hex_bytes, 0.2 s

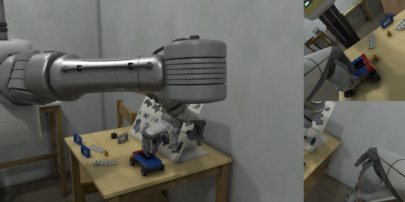R 112 371 874, -4 100 8, 88 0 47, 56, tips 11 2 134, 16 100 136, 7 47 80, -11 43 71. L -4 511 1110, -6 100 -3, 84 6 54, 0, tips 17 -40 133, 17 -64 135, 7 -48 68, -11 -46 60. Base. Camera 566, 0 25 97, 100 0 0

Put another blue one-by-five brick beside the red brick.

8008008008008008007768008008008008008008008008008008008008017FD7FC800800800FFF7D39748BA7B26728D4800800800800800800800800800
